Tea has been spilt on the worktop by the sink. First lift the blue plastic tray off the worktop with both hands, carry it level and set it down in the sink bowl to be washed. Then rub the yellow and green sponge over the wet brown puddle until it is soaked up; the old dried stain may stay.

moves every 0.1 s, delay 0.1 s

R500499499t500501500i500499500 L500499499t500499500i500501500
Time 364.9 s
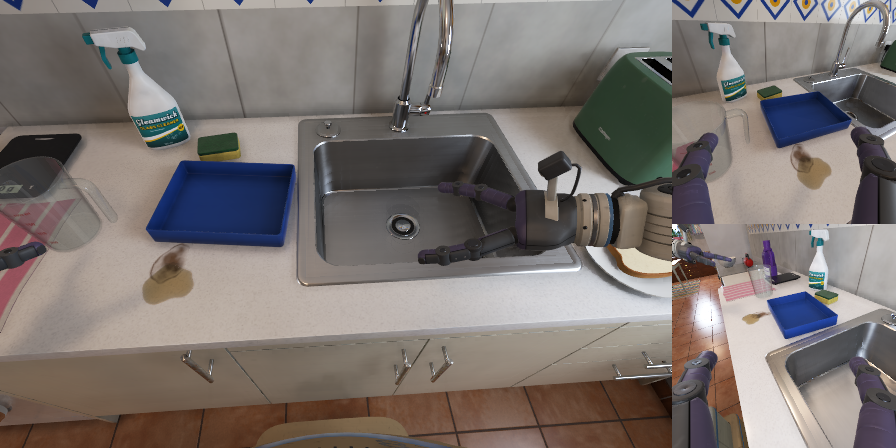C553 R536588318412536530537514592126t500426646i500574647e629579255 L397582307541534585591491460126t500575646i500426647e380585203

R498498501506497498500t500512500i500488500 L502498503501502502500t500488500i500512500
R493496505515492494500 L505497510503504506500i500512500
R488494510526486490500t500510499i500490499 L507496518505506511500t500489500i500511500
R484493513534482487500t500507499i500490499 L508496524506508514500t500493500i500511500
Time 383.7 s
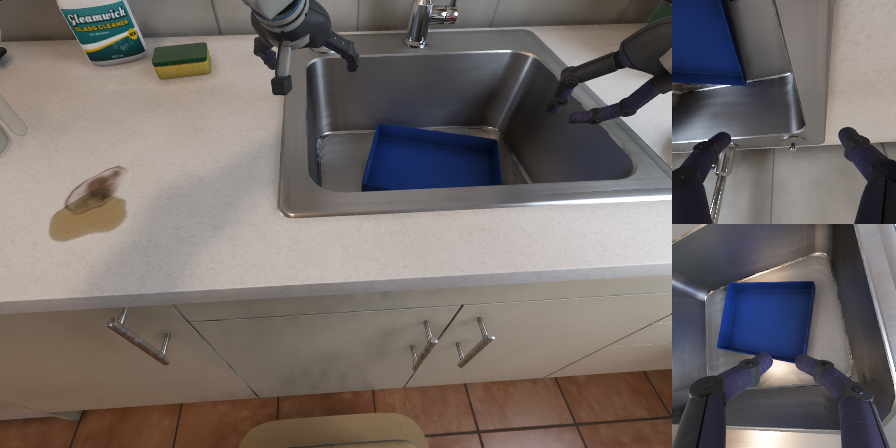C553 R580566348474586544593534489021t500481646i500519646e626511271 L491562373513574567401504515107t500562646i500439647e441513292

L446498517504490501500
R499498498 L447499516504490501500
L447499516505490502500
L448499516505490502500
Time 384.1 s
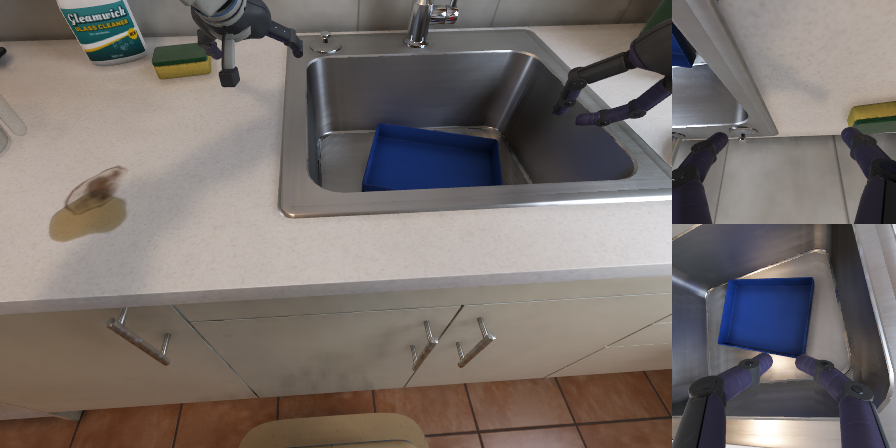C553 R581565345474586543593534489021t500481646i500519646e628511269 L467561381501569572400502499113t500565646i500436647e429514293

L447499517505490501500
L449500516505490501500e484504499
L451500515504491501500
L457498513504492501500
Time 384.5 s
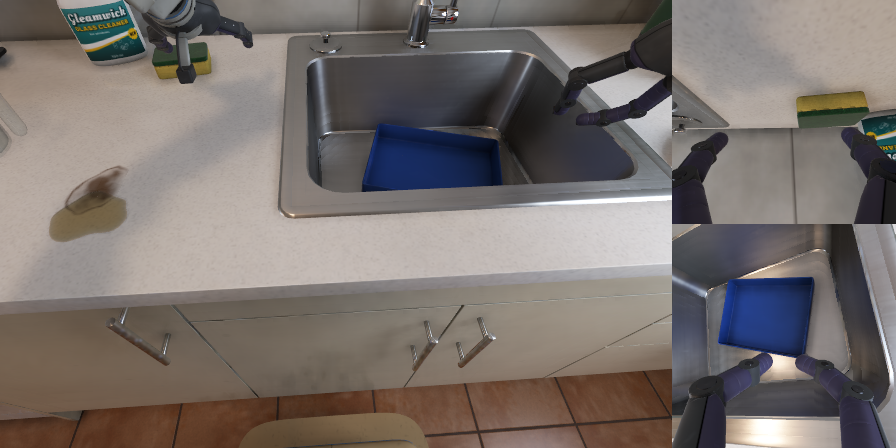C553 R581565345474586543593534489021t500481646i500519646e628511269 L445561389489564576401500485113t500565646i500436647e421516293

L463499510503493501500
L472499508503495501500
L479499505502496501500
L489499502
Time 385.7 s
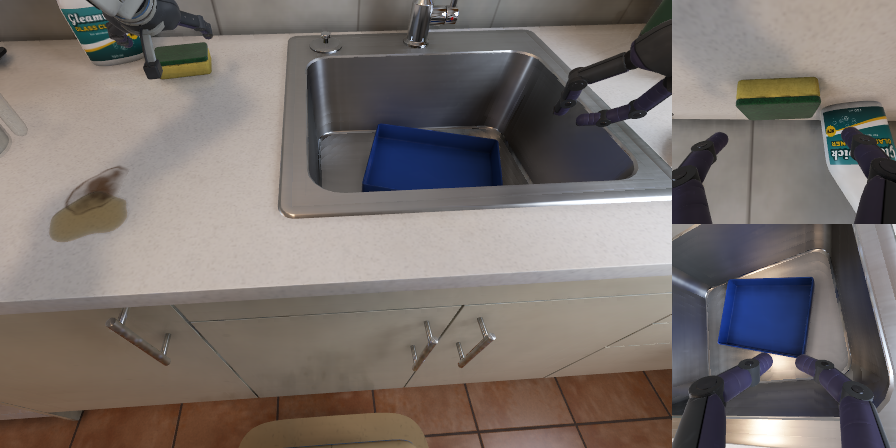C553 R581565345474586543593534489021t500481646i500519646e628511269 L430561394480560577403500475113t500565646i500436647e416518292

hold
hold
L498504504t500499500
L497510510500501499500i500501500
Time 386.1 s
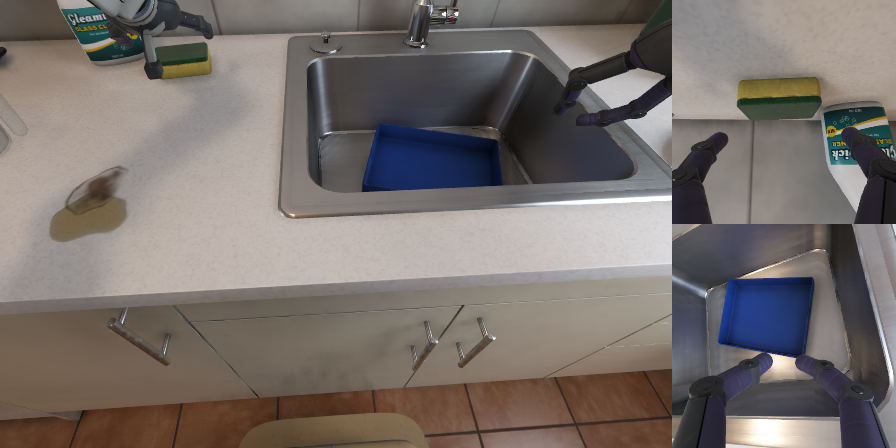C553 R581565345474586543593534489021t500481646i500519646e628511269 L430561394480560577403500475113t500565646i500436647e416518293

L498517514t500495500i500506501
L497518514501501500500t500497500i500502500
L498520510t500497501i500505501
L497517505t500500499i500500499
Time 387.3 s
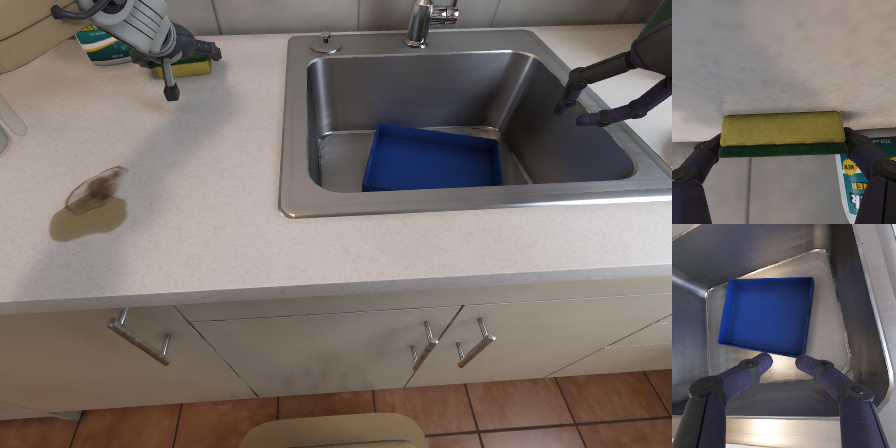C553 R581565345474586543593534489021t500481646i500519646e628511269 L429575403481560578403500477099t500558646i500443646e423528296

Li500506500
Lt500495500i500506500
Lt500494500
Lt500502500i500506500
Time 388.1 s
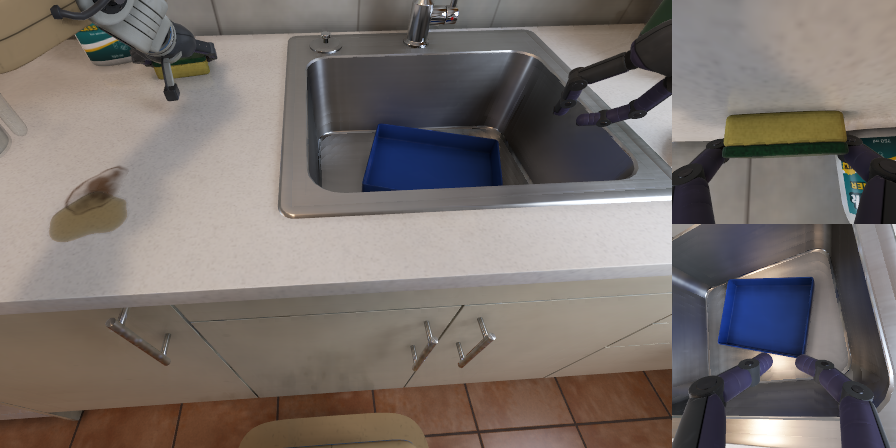C553 R581565345474586543593534489021t500481646i500519646e628511269 L429575403481560578403500477079t500551646i500455646e423528296

Li500510499
Lt500494500
Lt500494500i500510499
Li500508500
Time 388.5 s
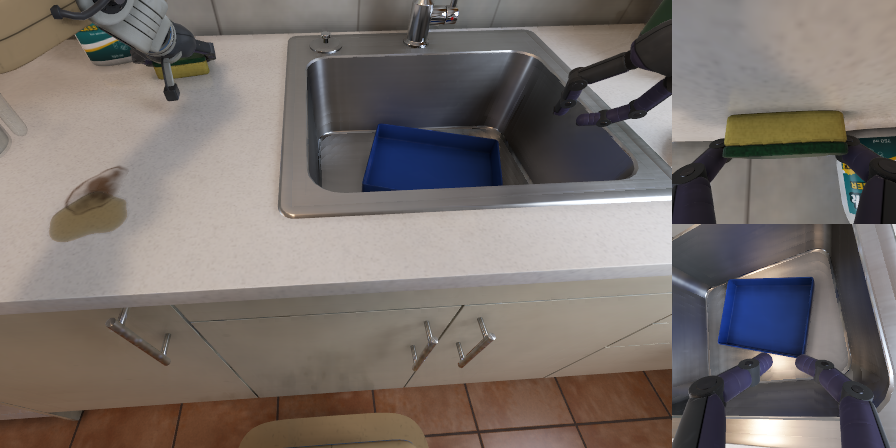C553 R581565345474586543593534489021t500481646i500519646e628511269 L429575403481560578403500477074t500549646i500458646e423528296

Lt500495500i500506500
Lt500496500i500505500
L499499497t500497500i500504500
Lt500498500
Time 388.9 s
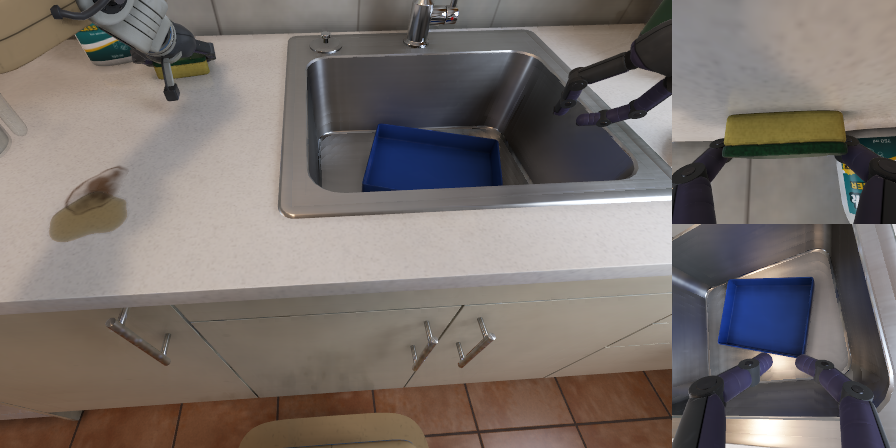C553 R581565345474586543593534489021t500481646i500519646e628511269 L429575403481560578403500477074t500549646i500458647e423528296

Li500504500
Li500504500
hold
Li500505500
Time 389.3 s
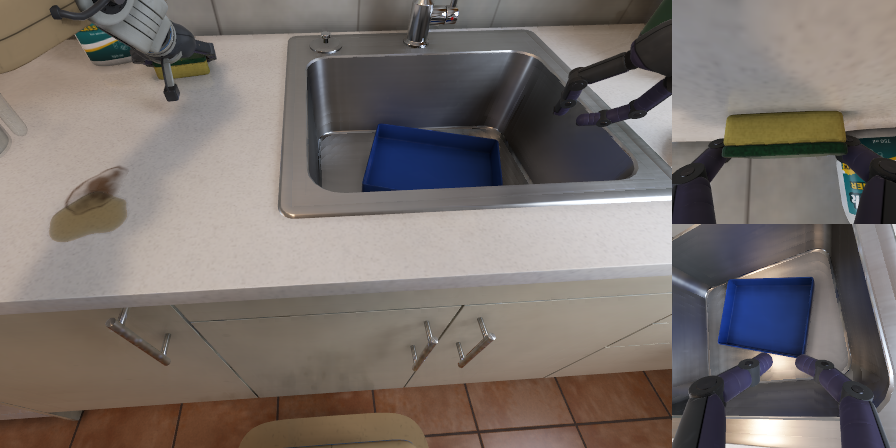C553 R581565345474586543593534489021t500481646i500519646e628511269 L429575403481560578403500477077t500550646i500456647e423528296

L499496497t500495500i500508499
L499491496500501500500t500493500i500510499
L499484494i500511499
L500478491i500509500
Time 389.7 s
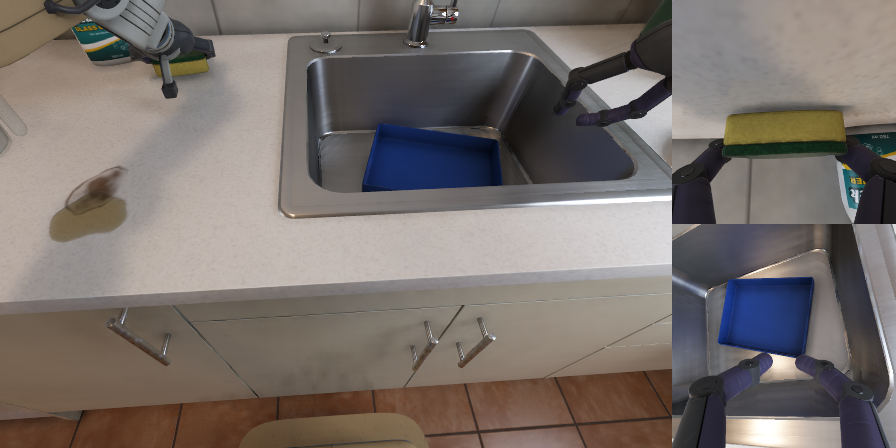C553 R581565345474586543593534489021t500481646i500519646e628511269 L429573402482560578403500478074t500548646i500458646e422527296

L501479491t500496501i500507500
L500488494t500497501i500505500
L498496497t500498501i500504500
Lt500498500
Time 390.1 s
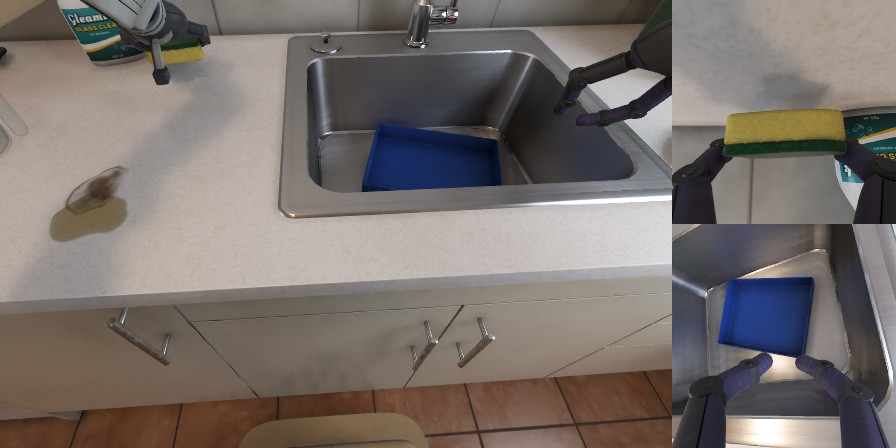C553 R581565345474586543593534489021t500481646i500519646e628511269 L429566400482560578403500478075t500549646i500458647e420523295

Li500504500
Lt500496500i500505500
L498499492499502500500t500494500i500508499
L496499483498505500500t500493500i500510499
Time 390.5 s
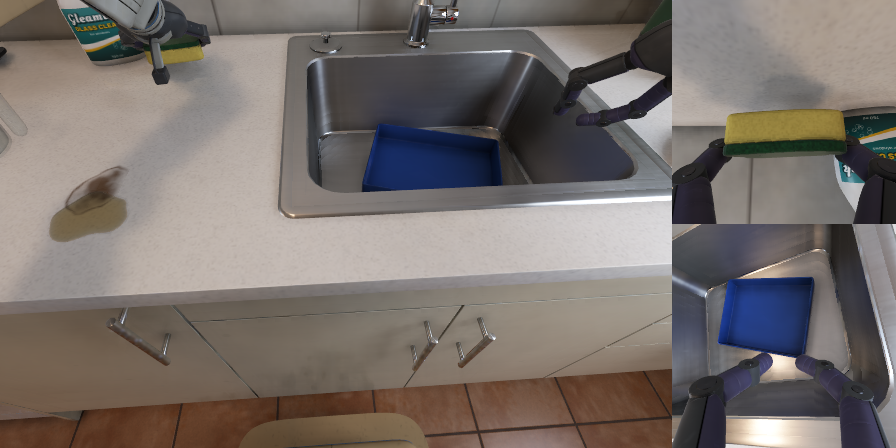C553 R581565345474586543593534489021t500481646i500519646e628511269 L429566400482560578402500478077t500550646i500457647e420523294

L494498472498509500500t500492500i500511499e460490488
L492498462497512500500t500494500i500509499
L491499453495515501500t500496500i500507500
L491499448495518501500t500498500i500505500
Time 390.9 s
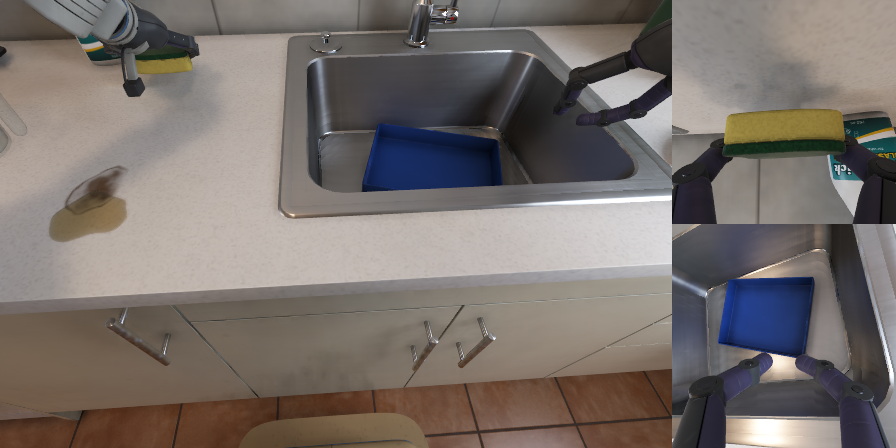C553 R581565345473586543593534489021t500481646i500519646e628511269 L427566388492563578400499491072t500547646i500459647e405519289

L491498445494519501500i500504500
L490498444494519501500t500498500i500504500
L490498444494520501500t500498500
L489499443494520501500i500504499e463503461
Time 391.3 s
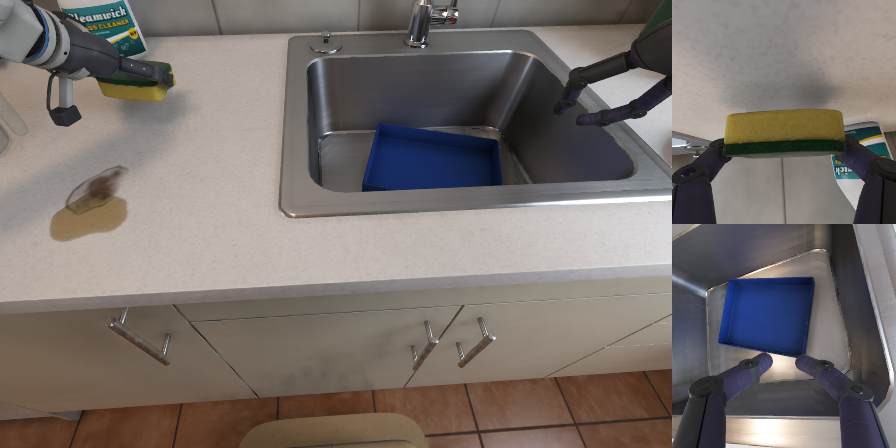C553 R581565345473586543593534489021t500481646i500519646e628511269 L424566366510568573401497517076t500549646i500457647e384518276

L490498444494520501500t500497500i500506499e470501462
R500499499 L491498445494519501500t500495500i500508499
L491498445494520501500t500493500i500510499
L491499445494520501500
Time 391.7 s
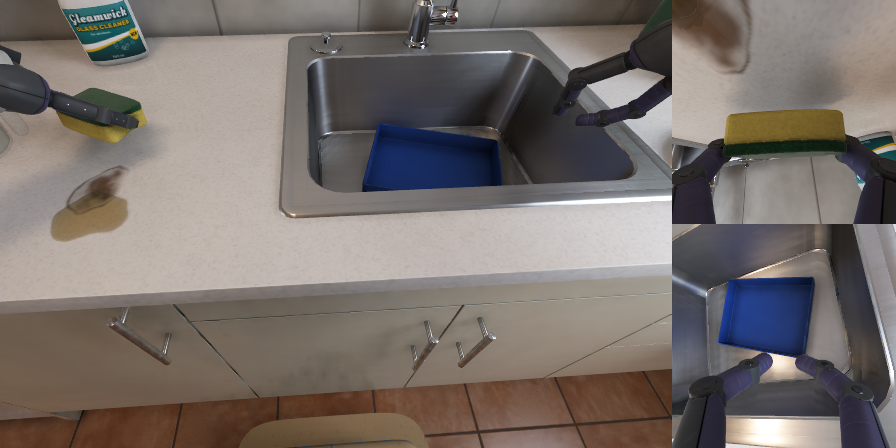C553 R581565345474586543593534489021t500481646i500519646e628511270 L421566344527573563409497542076t500549646i500457646e370520259

L491499445494519501500t500495500i500508500
L491500446494519501500t500497500i500506500
L493506453495516501500i500505500
L495515465496511501500t500498500i500504500
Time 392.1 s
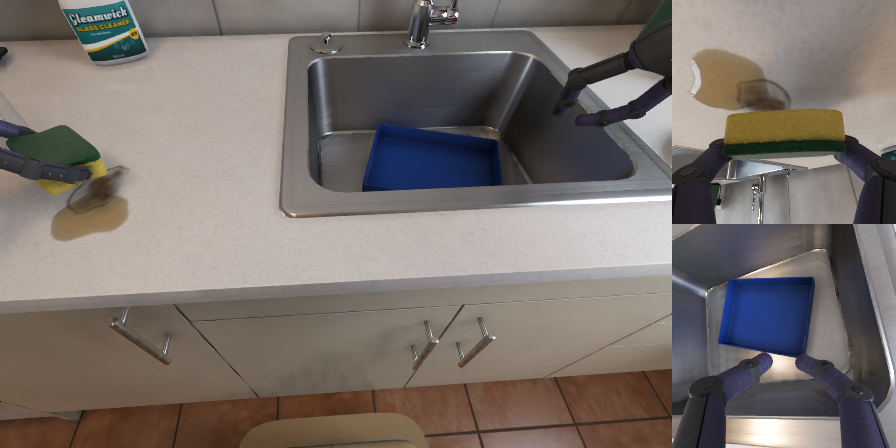C553 R581565345474586543593534489021t500481646i500519646e628511270 L417567322540577549423499564074t500548646i500458647e362525245

L497520475497506501500
L498519485t500498500i500504500
L499513492499501500500
Lt500496500i500506499
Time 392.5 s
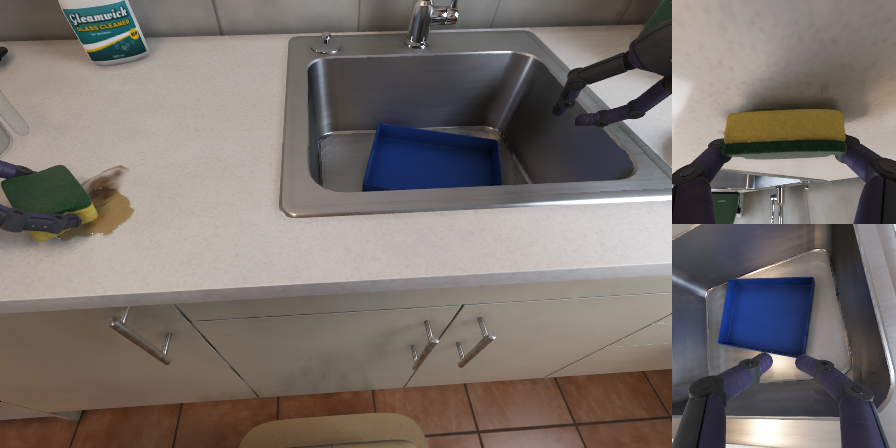C553 R581565346474586543593534489021t500481646i500519646e628511270 L416575313542579544428500569077t500550646i500456647e360530237

Lt500495500i500508499
Lt500494500
Li500507500
L501499491t500496500i500505500
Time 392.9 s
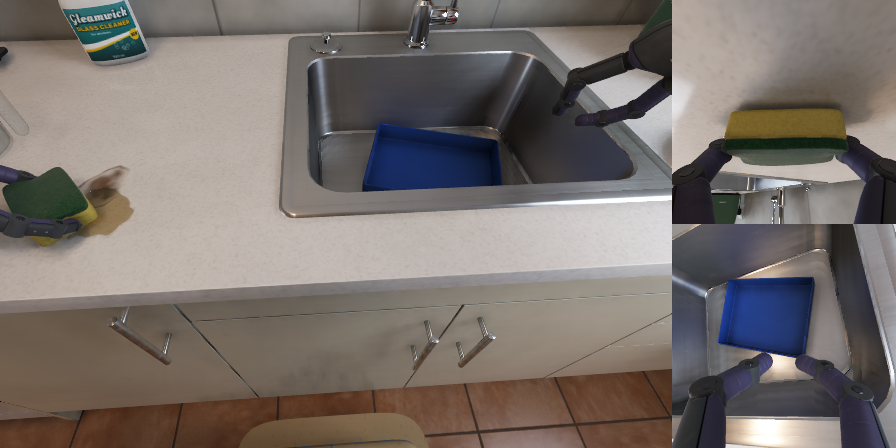C553 R581565346474586543593534489021t500481646i500519646e628511270 L416575313543579544428500570075t500549646i500458646e360531236

L501499478t500497500i500504500
L508499471
L519499476t500498500i500504500
L529499489
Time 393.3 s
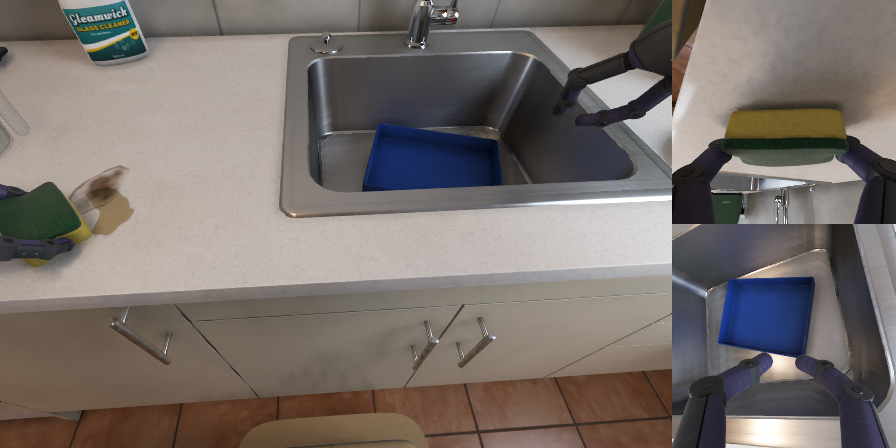C553 R581565345474586543593534489021t500481646i500519646e628511270 L418575305542579544428500569076t500549645i500457646e359533232

L533499505
L529499519t500497501i500504500e509480534
L522499529e510482535
L507499532t500496501i500505500
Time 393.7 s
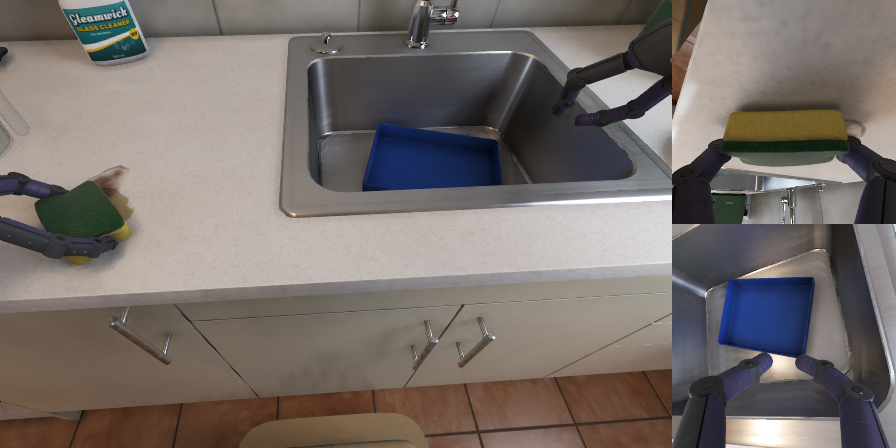C553 R581565346474586543593534489021t500481646i500519646e628511270 L430575309542579544428500570077t500550646i500457646e361528240

L492499528t500493500i500509499
L478499517t500492500i500512499
L469499505
L467499490t500495500i500510500
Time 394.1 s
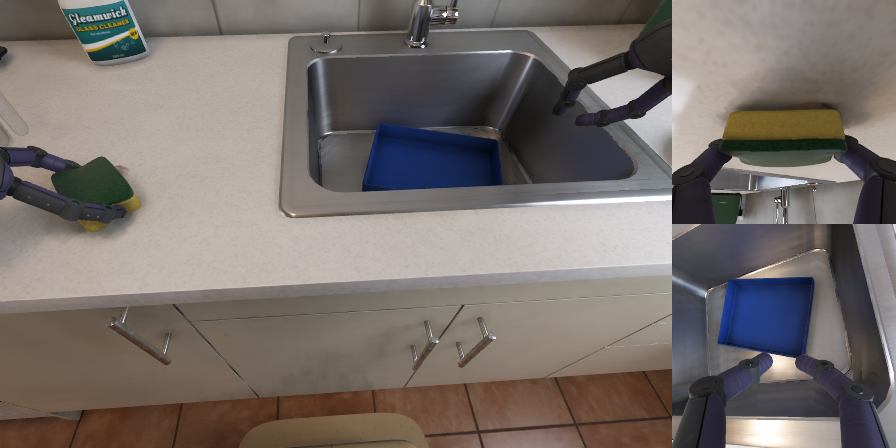C553 R581565345474586543593534489021t500481646i500519646e628511270 L426575319543579543428501570073t500547646i500458646e363526246

L472499476t500497500i500507500
L483499468t500498500i500505500
L497499467i500504500
L513499473t500498500i500504500
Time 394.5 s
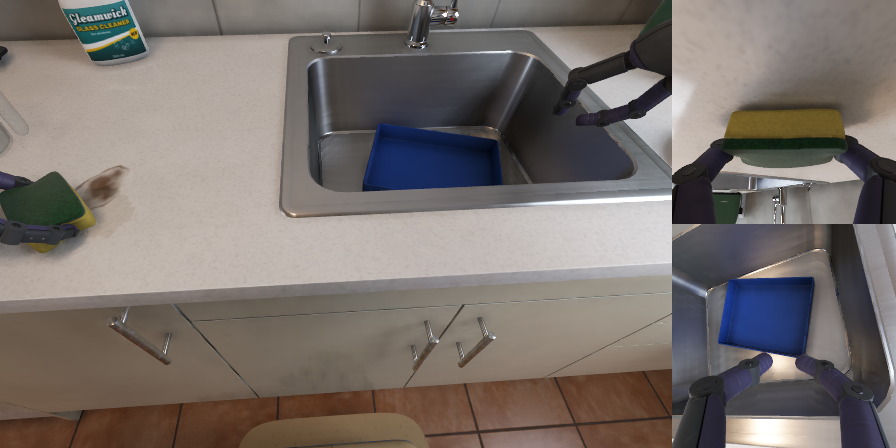C553 R581565345474586543593534489021t500481646i500519646e628511270 L416575309543579544428500569073t500548646i500459647e359531235

L526499483i500503500
L532499498
L533499512t500497500
L526499524i500504500e509481535
